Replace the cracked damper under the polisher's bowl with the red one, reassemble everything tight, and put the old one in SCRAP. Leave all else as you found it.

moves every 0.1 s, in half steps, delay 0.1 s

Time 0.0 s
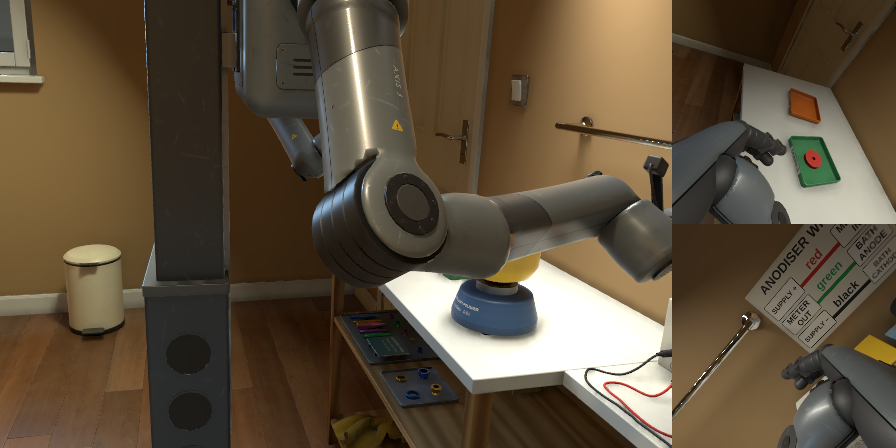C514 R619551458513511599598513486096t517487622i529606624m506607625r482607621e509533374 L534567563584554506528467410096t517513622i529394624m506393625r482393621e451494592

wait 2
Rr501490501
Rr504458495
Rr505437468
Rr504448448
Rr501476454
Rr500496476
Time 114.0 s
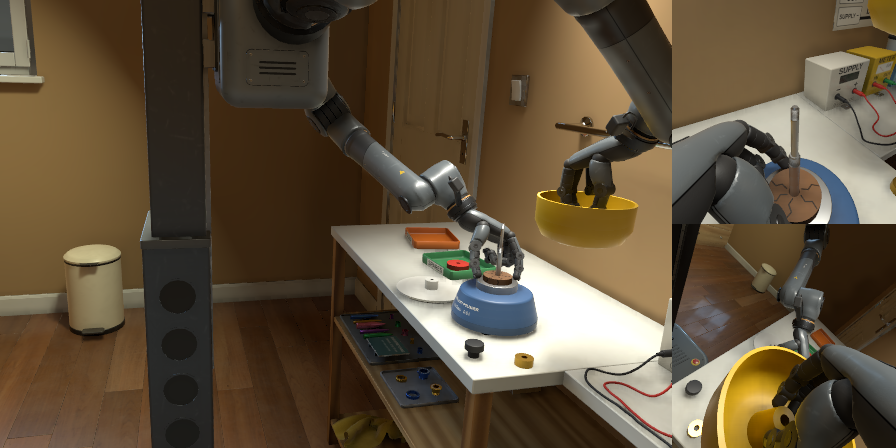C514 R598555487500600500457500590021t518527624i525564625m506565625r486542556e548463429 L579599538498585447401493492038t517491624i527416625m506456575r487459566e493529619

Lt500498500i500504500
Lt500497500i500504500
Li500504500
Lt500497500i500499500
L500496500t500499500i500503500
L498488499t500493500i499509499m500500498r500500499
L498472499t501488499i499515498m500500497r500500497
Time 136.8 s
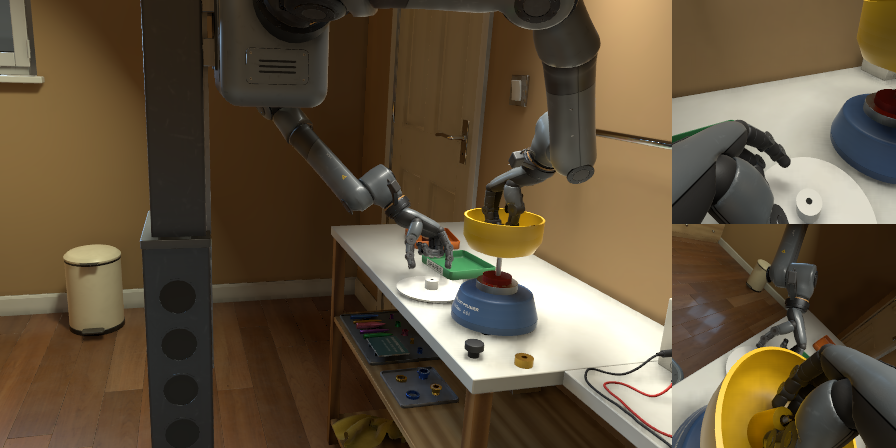C514 R579575533500600500457500590022t517526624i525563625m506565624r486542556e560474452 L552608579505585447403491477044t517495624i527412625m506456575r487460567e459522636

R500534500
R497554498
R501548498
R500536500
R498520499500500500500
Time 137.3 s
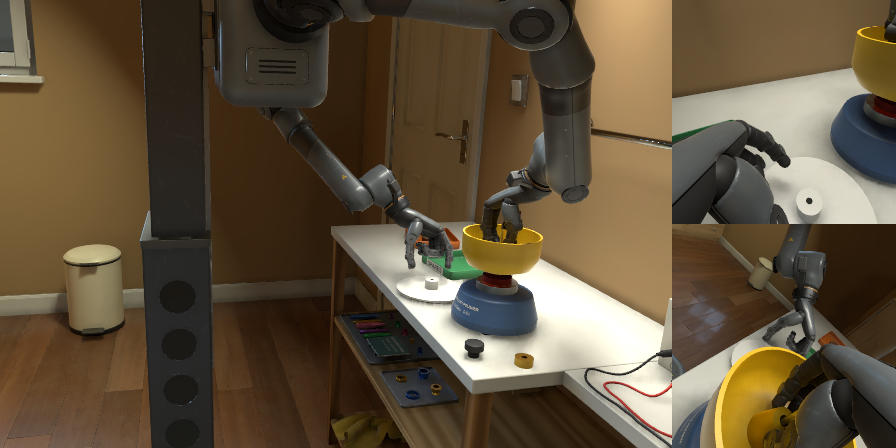C514 R579584533500600500457500590022t518526624i525563625m506564624r486542556e560481454 L552609579505585447403491477044t517495624i527412625m506456575r487460567e459522636

R498510499
hold
hold
hold
Rt501513497i500495498m500493497 Lt500496500i500505500
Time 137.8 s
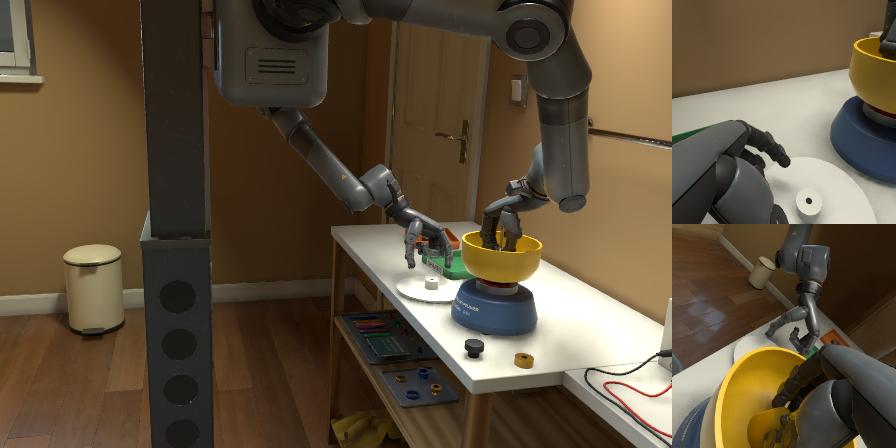C514 R579587533500600500457500590022t518526624i525563625m506564624r486542556e560483455 L552608579505585447403491477044t517495624i527412625m506456575r487460567e459522636

R498504499500498500500t499500500i500499500m500499500 L500500500500498500500
Rt500499500i500501500m500501500 Li499505500
R501502498500500500500t500499500i500502500m500502500 L500500500500502500500t500497500i500503500
R501496498t500499500i500502500m500503500
R501486498t500498500i500503500m500503500 Lt500498500
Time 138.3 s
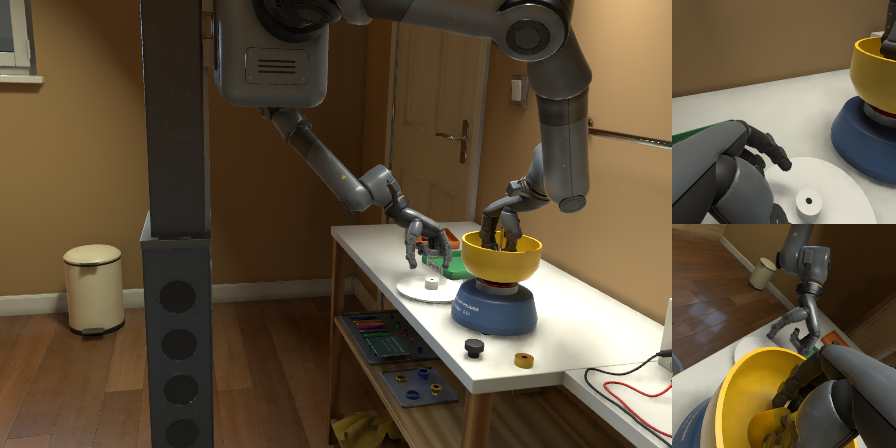C514 R579587533500600501457499590026t517523624i525565625m506566624r486542556e560483454 L552608579505585447403491477037t517491624i527418625m506456575r487460567e459522636

R500468500t500493500i501510500m500508500r500499504 Lt499500500i500503500
R497450501t500489500i501514500m500513500r500498506 Lt500495500i500508500m500500498r500500499
R498440499i501513499m500512500r500498508 Lt500501500i500501500m500500501r500500501
R500436500 Lt500499500i500498500m500500501r500500501
R501434498i500503500r500500504 Lm500500501
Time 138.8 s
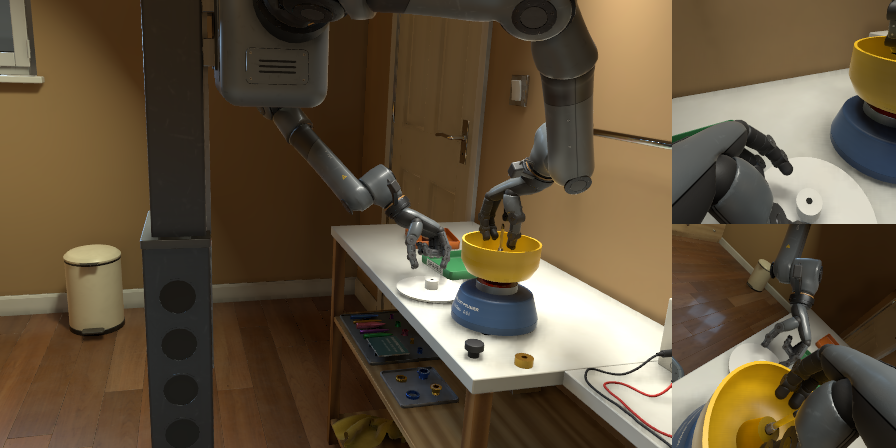C514 R579577533500600501457500590048t517514624i526579625m506579624r487540562e560476452 L552608579505585447403491477031t517488624i526424625m506456574r487460566e459522636

R501438491
R502452472499498502500 Li500499500r500500499
R502468451499494502500r500500501
R505486426500492500500
R507502405500490500500
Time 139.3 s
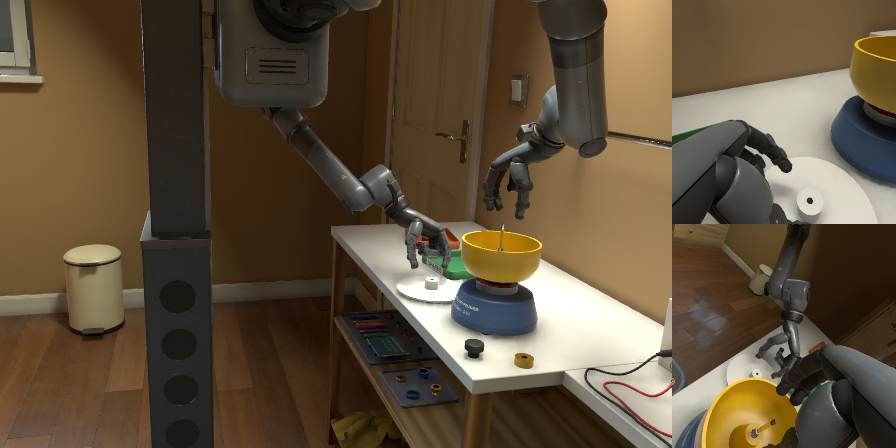C514 R580563528500600500455500589053t517512624i527582625m506582624r487540566e558465445 L552608579505585447403491477034t517488624i527420625m506456575r487460567e459522636

R508508396499488502500
R509512395499488502500e473498455
R508520404500490500500e478500465
R505532419500490500500
R505552440497488501500
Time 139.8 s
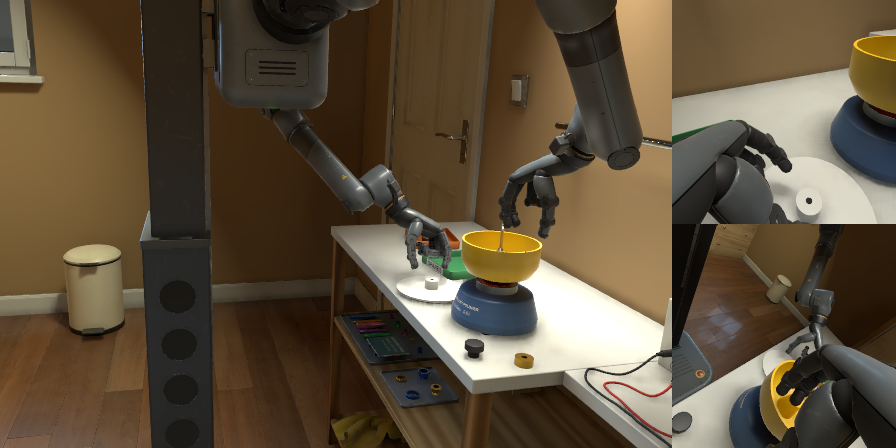C514 R582565500500600501446499584053t517512624i527582625m506582624r487540567e550465432 L552608579505585447403491477034t517488624i527420625m506456575r487460566e459522636

R504574459497488501500 L500500500
R503588478500490500500
R502596487500490500500
R501598488498490499500
R500594490498490499500
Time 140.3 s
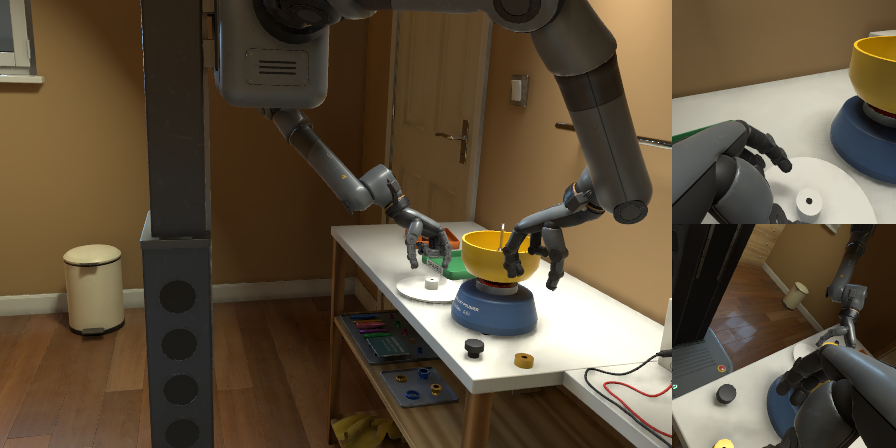C514 R582586490499600500438499578053t517512624i527582625m506582624r487540567e552478434 L552608579505585447403491477034t517488624i527420625m506456575r487460566e459522636

R500584493499492497500
R500570493501494498500
R501546496
R498524499
R500508500
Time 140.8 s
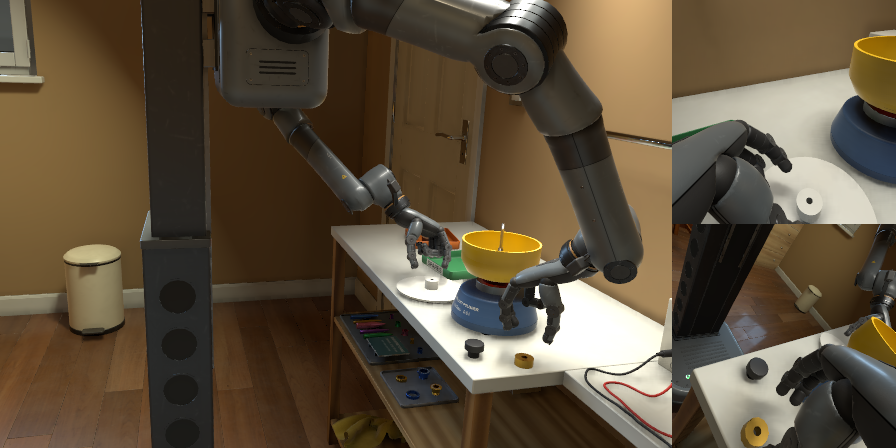C514 R582607488499600500433499574053t517512624i527582625m506582624r487540567e553495442 L552608579505585447403491477034t517488624i527420625m506456575r487460566e459522636

hold
R500500500
hold
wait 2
R498512499t500505500i500495500m500495500
R498526499
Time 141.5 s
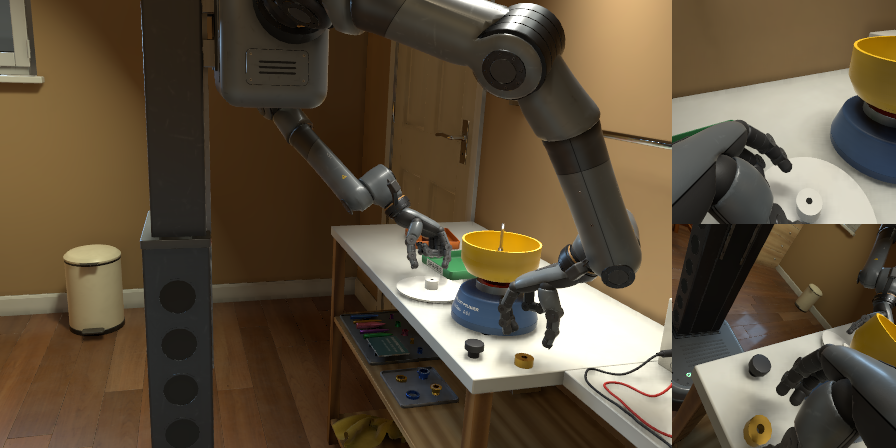C514 R583608488500600500433500574053t517512624i527581625m506582624r487540567e553495442 L552608579505585447403491477034t517488624i527420625m506456575r487460566e459522636

R497542501498500499500i500495500m500495500
R499546502t499504500i499495500m500495500
R500536500t499504500i499494500m500495500
R500520500t500504500i499494500m500495500
R500508500t500505500i499494500m500495500
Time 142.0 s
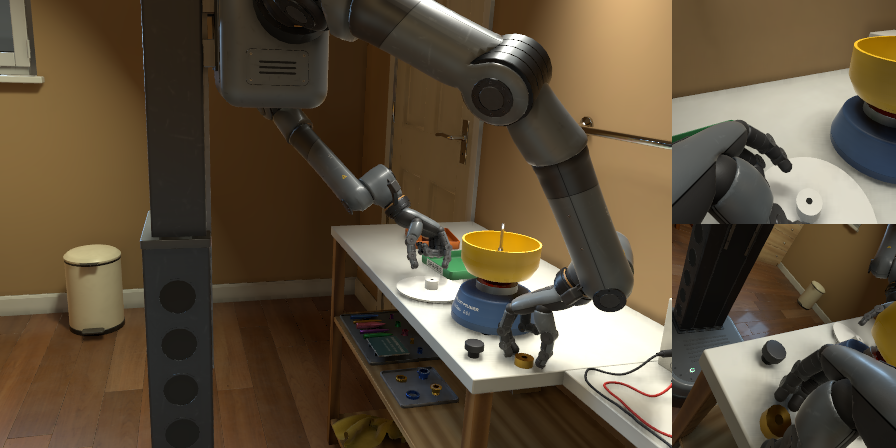C514 R582618488500600500433500574038t517519624i526572625m506573624r487540567e551503447 L552608579505585447403491477034t517488624i527420625m506456575r487460566e459522636

Rt500505500i499494500m500495500
Rt500505500i499494500m500495500
Rt500506499i499493499m500495500
Rt500501499i500499499m500495500
Rm500495500
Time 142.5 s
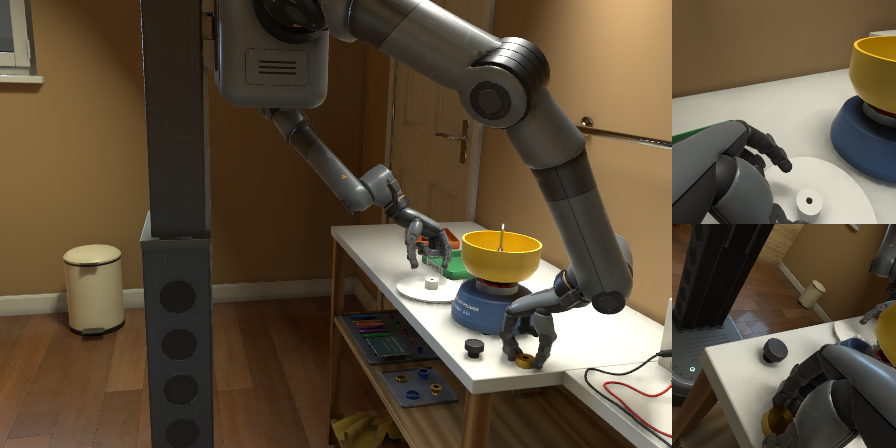C514 R582618488500600500433500574026t516523624i525566625m506566625r487540567e551504447 L552608579505585447403491477034t517488624i527420625m506456575r487460566e459522636

Rt501507499i500495499m500499499
Rt502518496i499491498m500496497r500500498
Rt502521495i499489498m500494497r500500497
hold
R500496500500498500500i499489497r500500497
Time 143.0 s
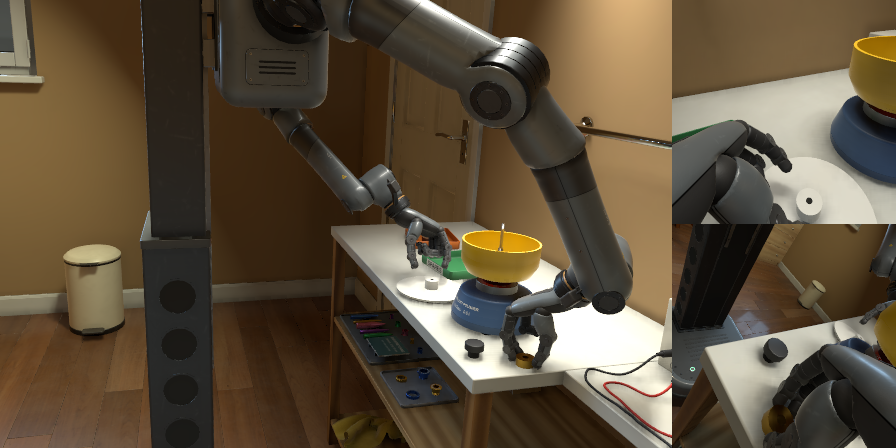C514 R582618488500600500433500574024t517525623i525566625m506565624r487540564e551504447 L552608579505585447403491477034t517488624i527420625m506456575r487460566e459522636

R500490500500496500500t502519495m500493497r500500497
R500476500500488500500i499488496m500492497
R500460500500476500500t502520495r500500497
R502440501500460500500t502521494i499488496m500492497e525448510
R499426504500448500500t502524493i499487496m500491496r500501497
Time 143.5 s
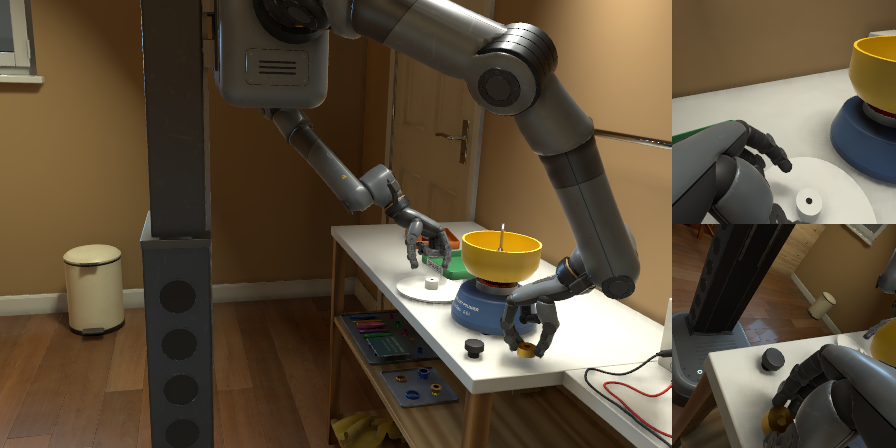C514 R582612488500600500423500564023t516525623i525565625m506564624r487540560e553500447 L552608579505585447403491477034t517488624i527420625m506456575r487460566e459522636

R500414507499442502500t503525492i499486495m500490496
R497404508499438502500r500501498
R499400509499434502500r500501498
R499400509499434502500i499486496e515434517
R499398512499434502500e510436514
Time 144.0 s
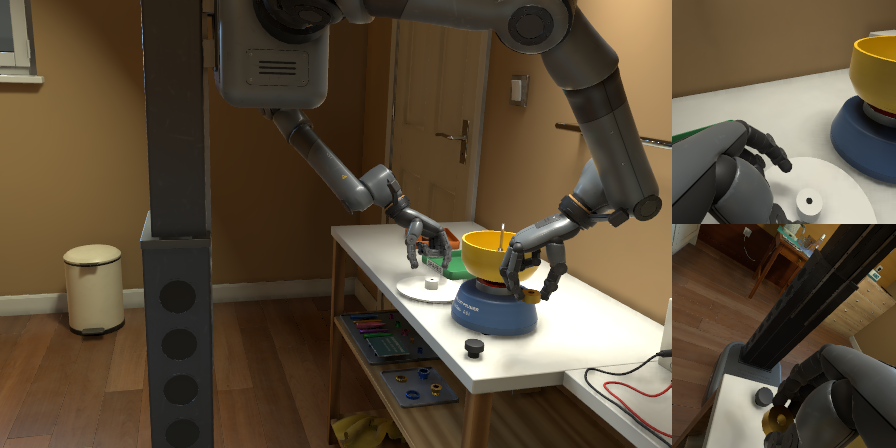C514 R582587490500600500401500511023t516525623i525565625m506564624r487542557e559481450 L552608579505585447403491477034t517488624i527420625m506456575r487460566e459522636

R498400513497432501500
R498408521498432499500
R499424530499434502500
R498450549499434502500
R497476568499434502500
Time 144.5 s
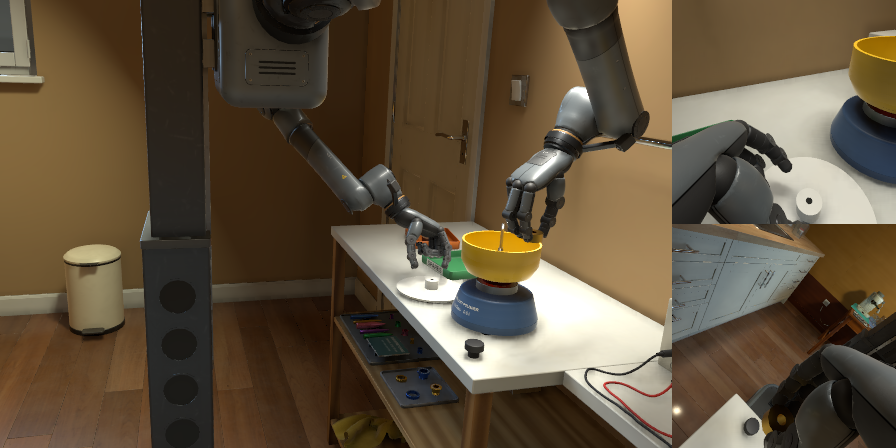C514 R582563495500600500413501450023t516525623i525566625m506564624r487542556e561464456 L552608579505585447403491477034t517488624i527420625m506456575r487460566e459522636

R495496581497434501500
R494506590498434499500
R494508593500434500500e499502597
R494508590500436500500
R494508583500440500500
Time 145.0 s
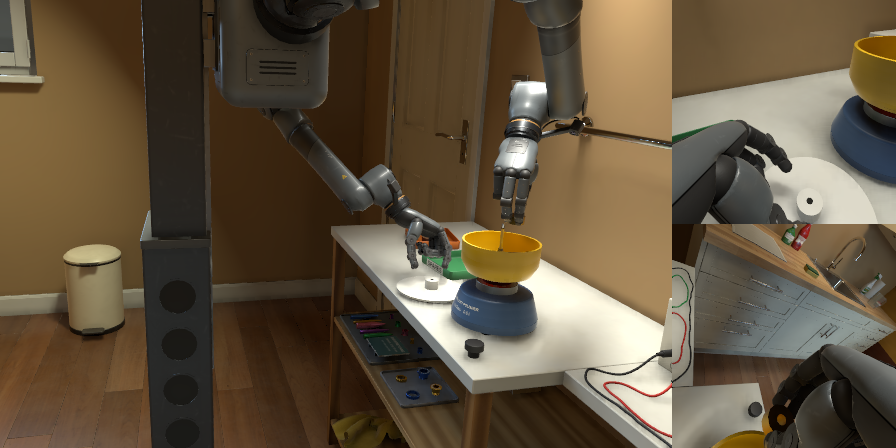C514 R581563521500600499465499406023t516525623i525566625m506564624r487542556e562463483 L552608579505585447403491477034t517488624i527420625m506456575r487460566e459522636

R495508571500448500500
R497506551501462498500
R499502530501476498500
R499500512
hold
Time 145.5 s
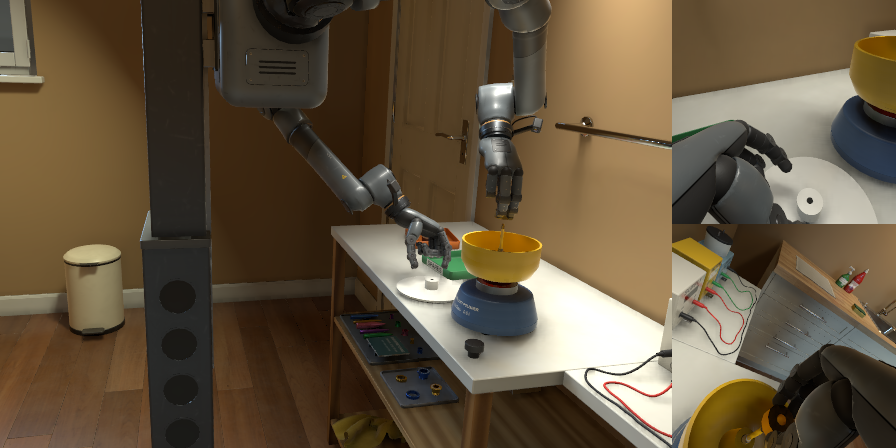C514 R580565534500600499496499400023t516525623i525565625m506564624r487542556e560464494 L552608579505585447403491477034t517488624i527420625m506456575r487460566e459522636

R500500500
hold
hold
R500502500
R501506498
R501518498498500499500
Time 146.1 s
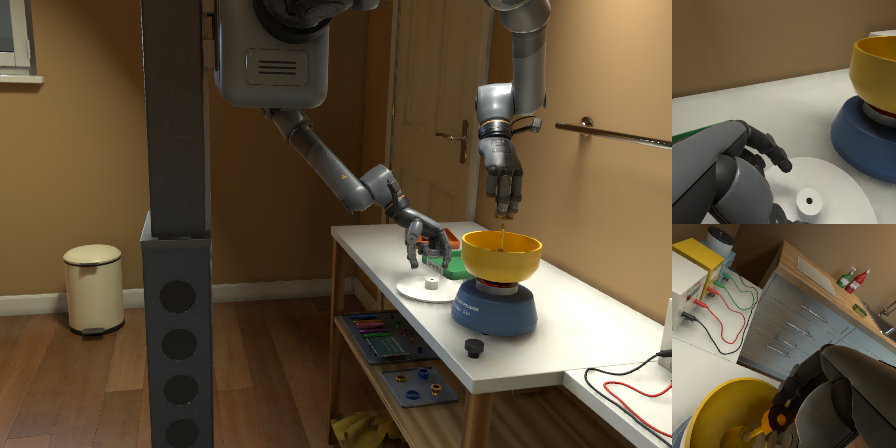C514 R580565534500600499495499400023t516525623i525565625m506564624r487542556e560465494 L552608579505585447403491477034t517488624i527420625m506456575r487460566e459522636

R501530498
R500540500497498498500
R499544502
R499540502497500498500
R500534500
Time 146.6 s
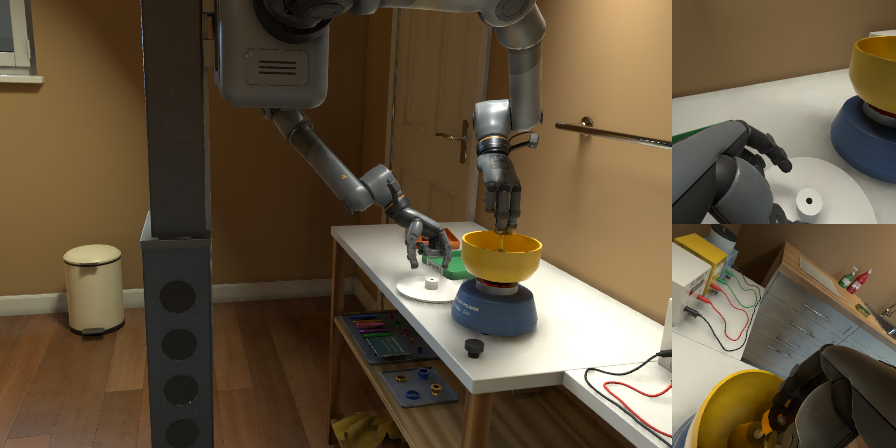C514 R580574534501600497496497400023t516525623i525565625m506564624r487542556e559471498 L552608579505585447403491477034t517488624i527420625m506456575r487460566e459522636

R498526499
R498520499
R500514500
R500508500
hold
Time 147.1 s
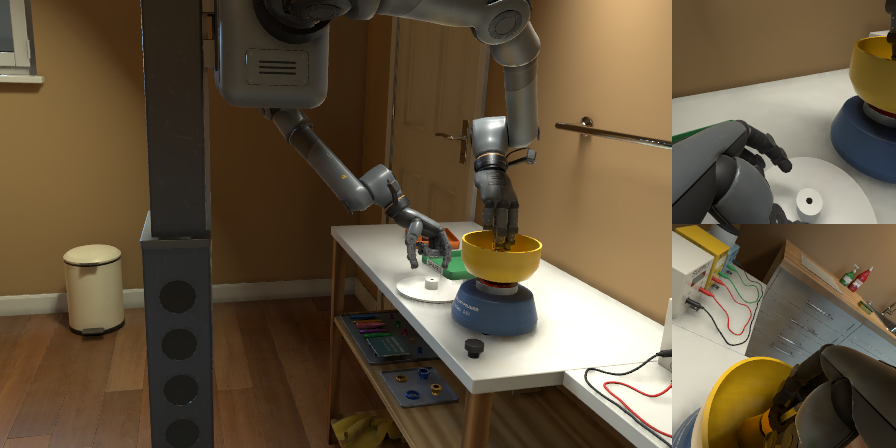C514 R580581534502600496496496400023t517526623i525566625m506564624r487542556e558477500 L552608579505585447403491477034t517488624i527420625m506456575r487460566e459522636

hold
R498500499506506502500
R498500499509514504500
R500500500507528505500
R499500502502542501500
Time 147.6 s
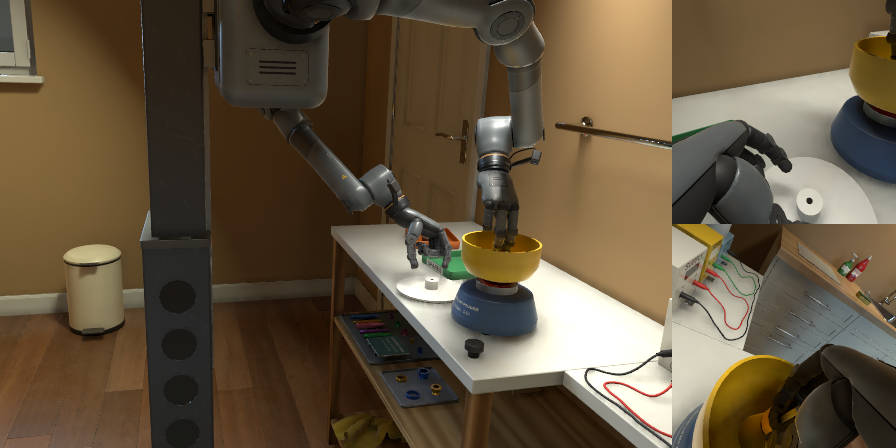C514 R580581533500600500484500401023t517526623i525566625m506564624r487542556e559478497 L552608579505585447403491477034t517488624i527420625m506456575r487460566e459522636

R499500502500564500500
R499498502502584501500
R499498502502598501500
R499500502502604501500
R499500502502608501500
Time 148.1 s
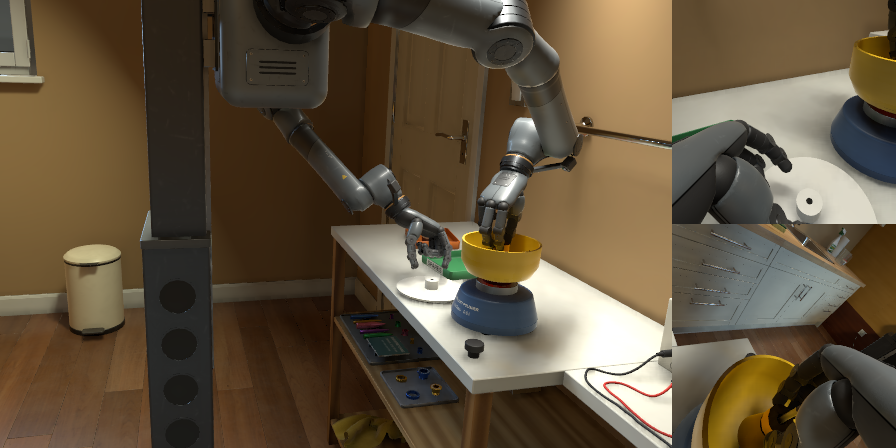C514 R580581534500600500424500435023t517526623i525566625m506564624r487542556e559486493 L552608579505585447403491477034t517488624i527420625m506456575r487460566e459522636

R499498502500608500500e510510432
R501500503500608500500
R501500503503608499500
R502498501503610499500
R502498501502610501500
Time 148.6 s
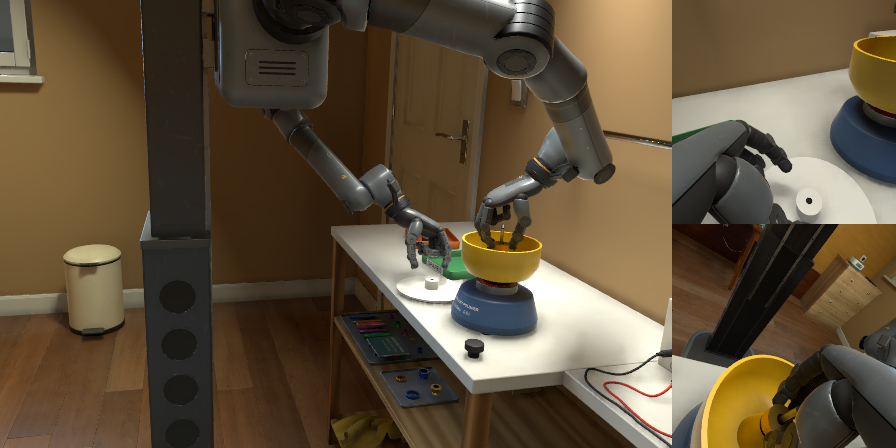C514 R580581534500600500405500532023t517525623i525566625m506564624r487542556e561489473 L552608579505585447403491477034t517488624i527420625m506456575r487460566e459522636

R502500501502608501500e487484402
R502500501500608500500
R502498501500610500500
R502500501501610498500
R501500503501608498500
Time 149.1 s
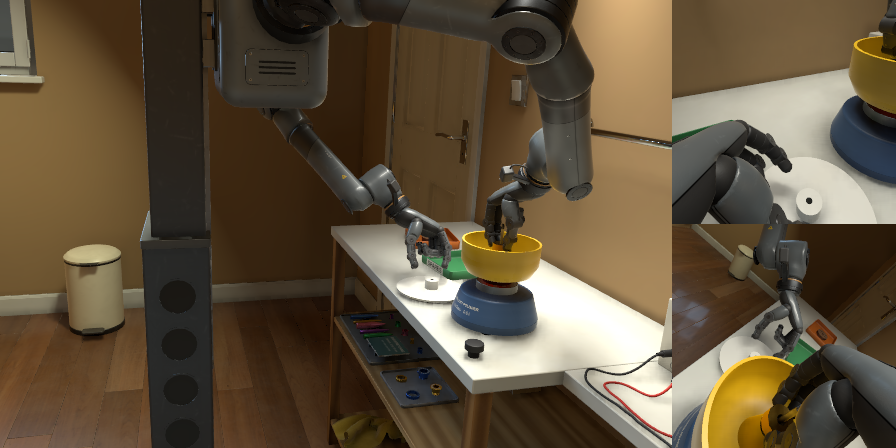C514 R580581534499600500480500598023t517525623i525566625m506564624r487542556e558484448 L552608579505585447403491477034t517488624i527420625m506456575r487460566e459522636

R498498506502608501500
R498498506503610502500e526400586
R501498506502608501500e520428591
R502498504498608499500e512482564
R502498501497608498500e506540519
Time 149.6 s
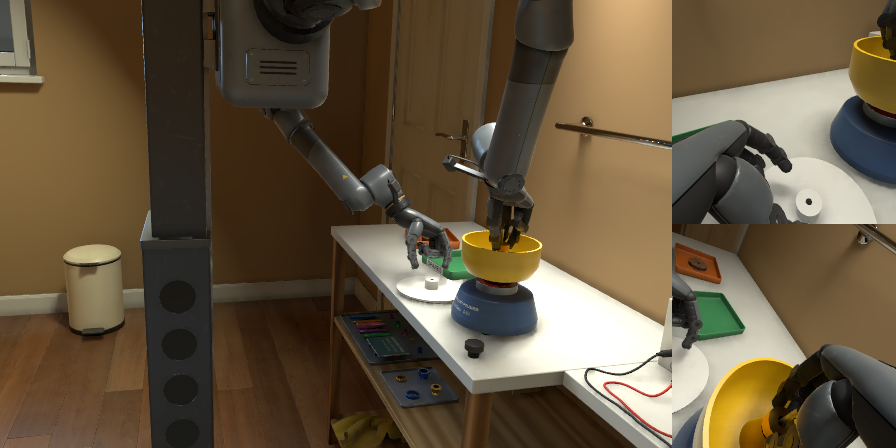C514 R580581534499600503574499568023t515524623i525564625m506564624r487542556e562465458 L552608579505585447403491477034t517488624i527420625m506456575r487460566e459522636

R499500497496610499500
R498500499496606502500
R497500501497592501500
R496500499497572501500
R496500499498540499500
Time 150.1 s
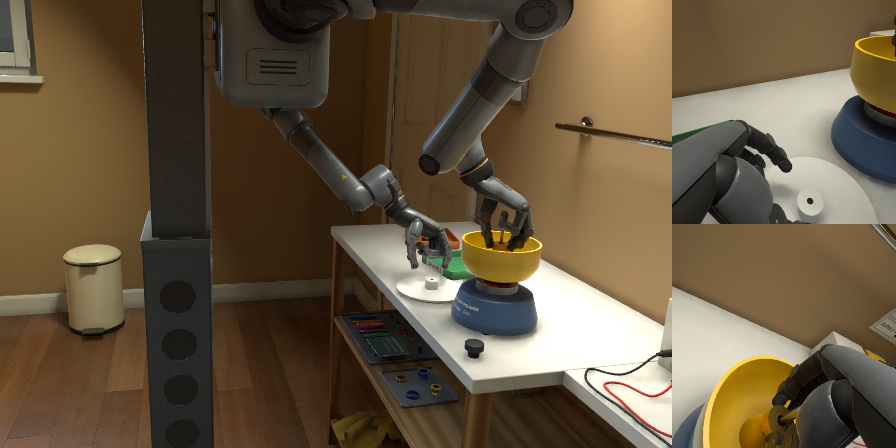C514 R580581534500600501598500480023t516525623i525565625m506564624r487542556e563476466 L552609579505585447403491477034t517488624i527420625m506456575r487460566e459522636

R496500499500514500500 L499498497
hold
R497500501
Rt502518495i499488496m500493497r500501500
R497500501499498502500t500506499i500496499m500497499r500501500
R497500501499496502500t500499500i500501500m500501500r500499500
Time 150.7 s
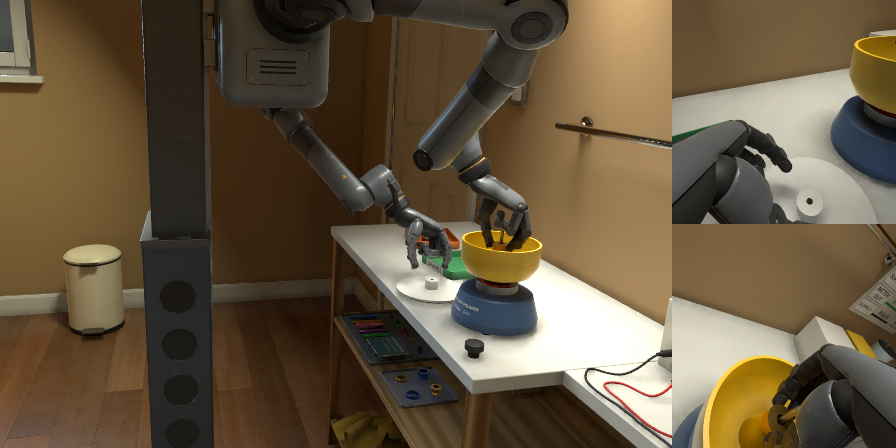C514 R580581534500600500595500468024t517525623i525566625m506564624r486543556e563479469 L552608579505585447403491477034t517488624i527420625m506456575r487460566e459522636

R497500501500492500500t500499500i500501500m500501500r500499500
R497500501500486500500t500498500i500501500m500502500
R498500503500474500500t500498500i500501500m500502500e501482491
R499500504500458500500t500495500i501506500m500506500r500500502
R501498503500434500500t500497500i501506499m500506500r500499505 L499500502
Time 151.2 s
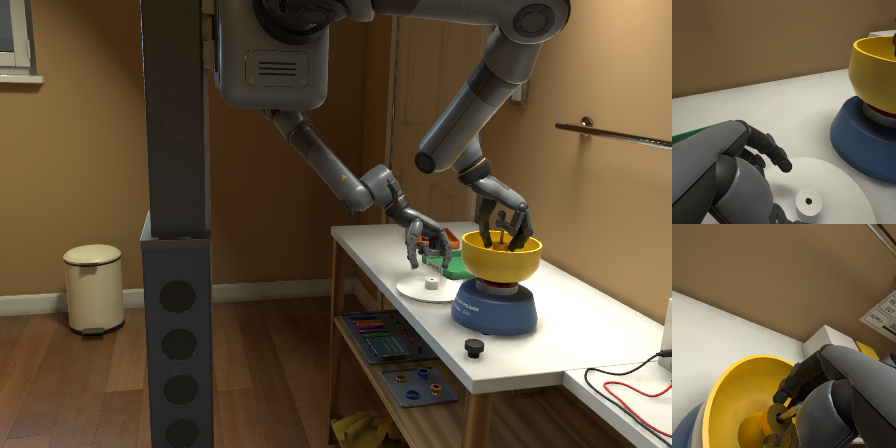C514 R580581534500600500598500482029t517522623i526569625m506567624r487542556e563477468 L552608579505585447403491477034t517488624i527420625m506456575r487460566e459522636

R502498501500414500500r500499507
R500500500502402501500i500501499r500498506
R502500501502394501500t500501500i500499500r500499505
R502500501500390500500e488482450
R502500501500388500500r500500502 L500500500
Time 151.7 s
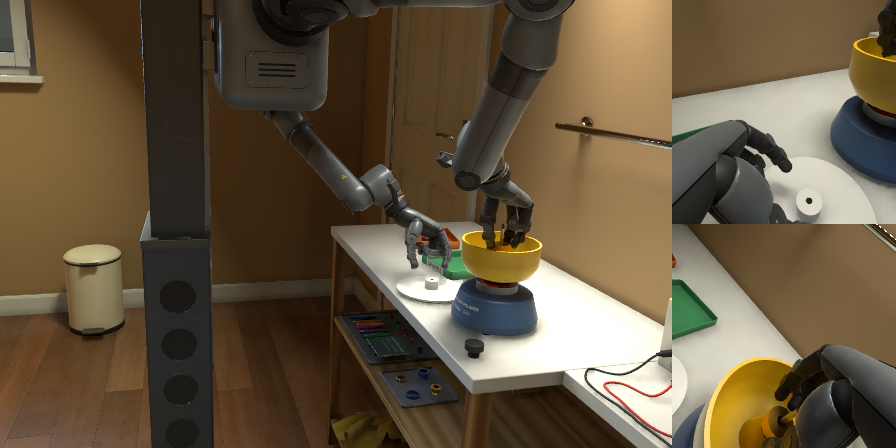C514 R580581534500600500570500571036t517520623i526573625m506573624r487540565e561470453 L552608579505585447403491477034t517488624i527420625m506456575r487460566e459522636

R500502500500390500500
R501502496500390500500
R503500495500390500500
R501502498500390500500
R502502501500390500500
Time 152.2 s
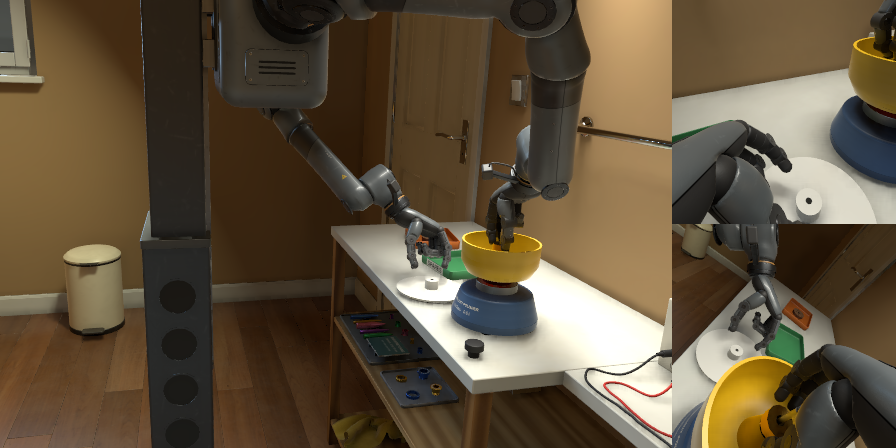C514 R580581534501600500474500596036t517520623i526573625m506573624r487540566e560478450 L552608579505585447403491477034t517488624i527420625m506456575r487460566e459522636

R501500503499390502500
R499498504499390502500
R501498503500390500500
R499500502500390500500
R499498502500390500500
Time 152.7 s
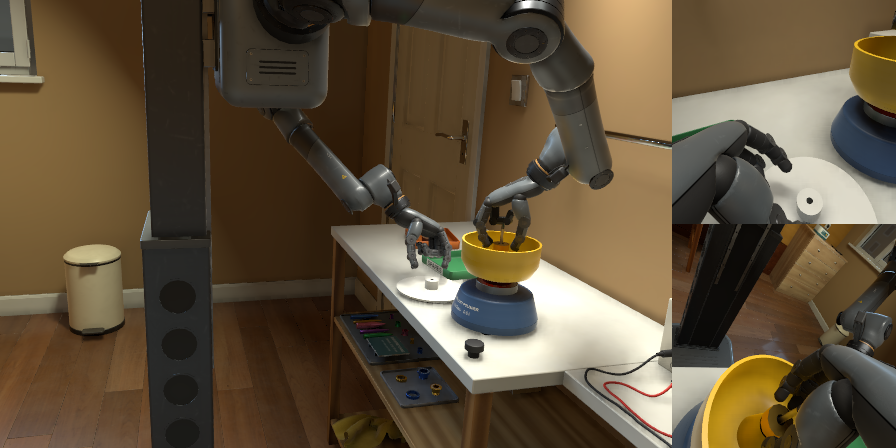C514 R580581534500600501407500536036t517521623i526573625m506573624r487540566e562484468 L552608579505585447403491477034t517488624i527420625m506456575r487460566e459522636

R501498503498390499500
R499500504498390499500
R498498503498390499500
R499498502498390499500e488472564
R499500502498390499500
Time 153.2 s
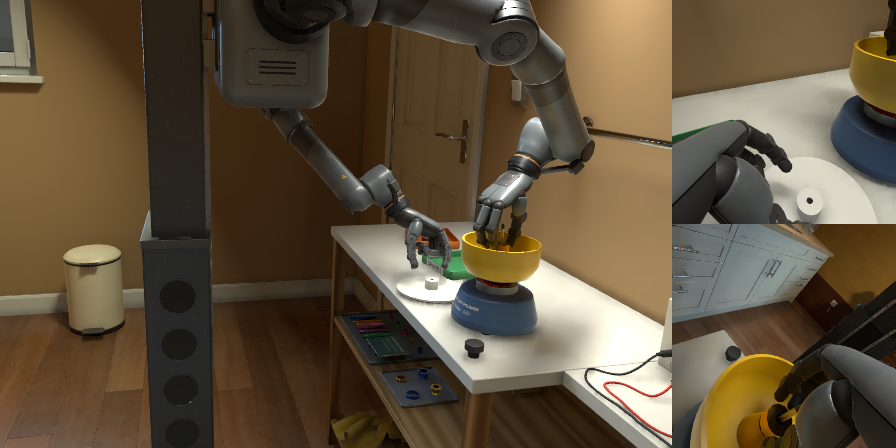C514 R580581534500600501428501430036t517521623i526573625m506573624r487540566e560483494 L552608579505585447403491477034t517488624i527420625m506456575r487460566e459522636

R499500502498394499500
R499498502498406499500
R499498502500428500500
R500500500500458500500
hold
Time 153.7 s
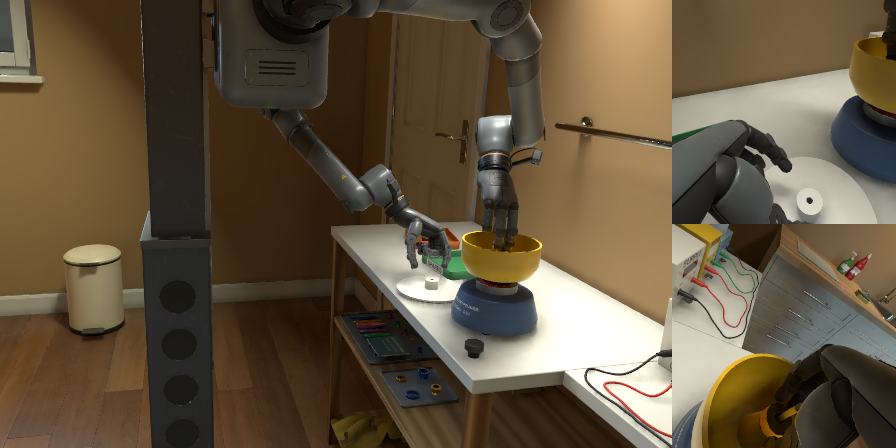C514 R580581534500600501494501400036t517521623i526573625m506573624r487540566e558474500 L552608579505585447403491477034t517488624i527420625m506456575r487460566e459522636

hold
hold
hold
Rt500502500i500498500m500497500
R498500499500502500500t500505500i500495500m500495500
R498500499500506500500
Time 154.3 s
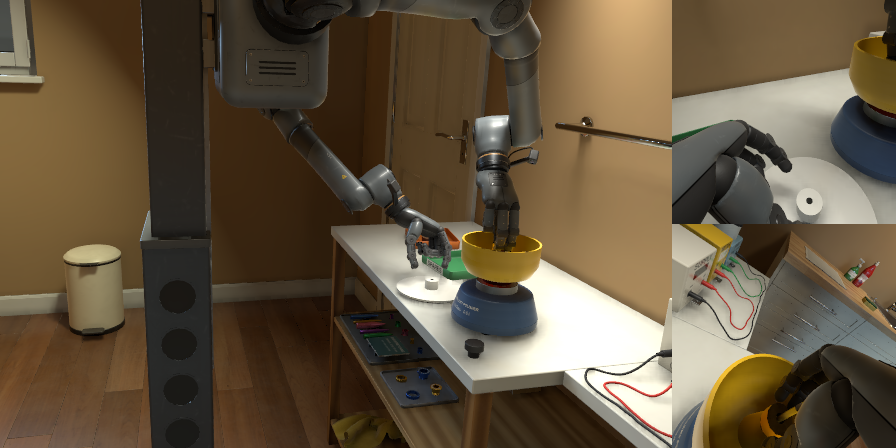C514 R580581534500600500496500400035t517521623i526573625m506572624r487540566e558473501 L552608579505585447403491477034t517488624i527420625m506456575r487460566e459522636

R500500500500512500500t500504500i500495500m500495500
R500500500500524500500t500499500i500495500m500495500
R500502500500538500500i500501500m500495500
R500502500500558500500t500501500i500499500m500499500
R500500500500578500500t501510498i500495498m500496498r500501499
